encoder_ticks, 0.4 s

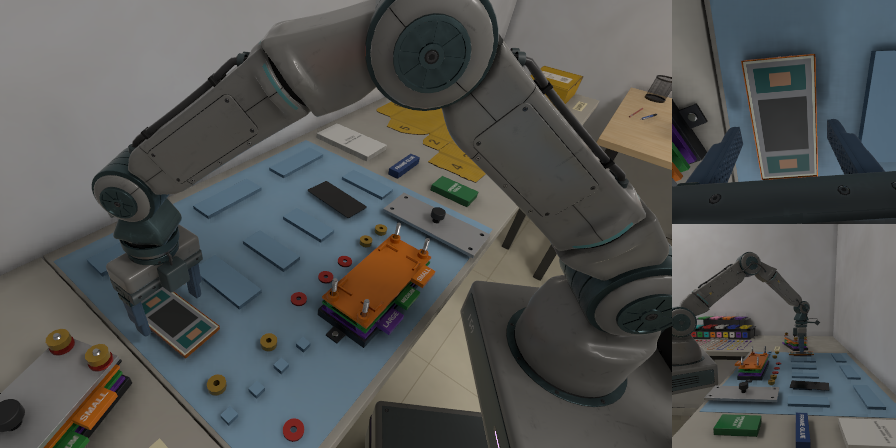R joints -1 45 -2 85 2 50 28, 649 -10 41, 0 0 -100, -51 -86 0, 81. Torso joints 470. Base. Camera 412 360 543, 0 -77 -63, -99 -7 9
2041,2562,2020,3011,2075,2619,2368,81,470,0,0,2048

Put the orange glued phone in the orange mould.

2053,2580,2038,3016,2059,2596,2380,80,470,0,0,2048
